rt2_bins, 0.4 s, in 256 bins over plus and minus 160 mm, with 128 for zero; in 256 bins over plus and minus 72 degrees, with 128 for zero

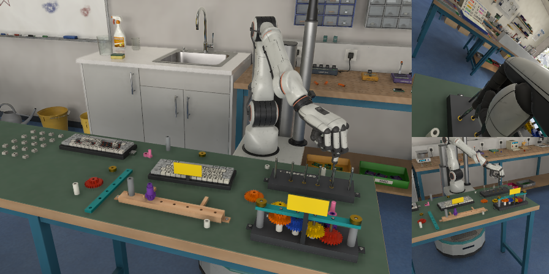R 435 304 955, 16 22 -96, 46 85 27, 0, tips 30 62 114, 25 67 176, 9 62 106, -14 57 94, -31 55 85. Base. Camera 1560 249 1513, -86 -30 -41, -32 95 0

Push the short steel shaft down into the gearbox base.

0 130 128 113 128 128 128 255 128 128 128 128 128 128 128 128 128 128 128 128 128 128 128 128 128 128
